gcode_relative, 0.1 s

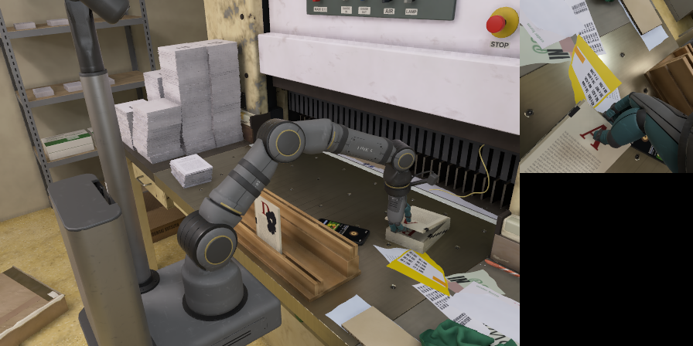R 592 -98 944, 66 10 -74, -73 -11 -67, 11, tips 12 27 105, 17 50 106, 3 50 106. Base. Camera -236 -703 1565, 48 77 -42, 83 -55 -6

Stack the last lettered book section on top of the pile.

G91 G1 X-0.1 Y0.6 Z-2.4 A-0.2 B1.8 C0.1 S38.4
M100 (thumb) 0.0 -4.3 0.0
M100 (index) -0.2 7.5 -0.2
M100 (middle) 0.0 5.3 0.8
